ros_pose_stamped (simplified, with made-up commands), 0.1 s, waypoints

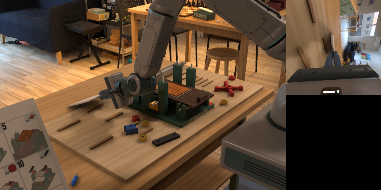R 657 185 81, 88 -7 -47, 47 -2 88, 5. Base. Camera -224 935 615, 62 -66 -42, -74 -67 -2
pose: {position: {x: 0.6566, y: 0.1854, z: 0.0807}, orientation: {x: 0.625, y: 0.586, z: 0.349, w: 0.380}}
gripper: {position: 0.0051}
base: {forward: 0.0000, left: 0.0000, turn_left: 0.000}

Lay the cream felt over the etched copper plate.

pose: {position: {x: 0.6568, y: 0.1859, z: 0.1160}, orientation: {x: 0.624, y: 0.586, z: 0.350, w: 0.379}}
gripper: {position: 0.0048}
base: {forward: -0.0001, left: 0.0000, turn_left: 0.000}
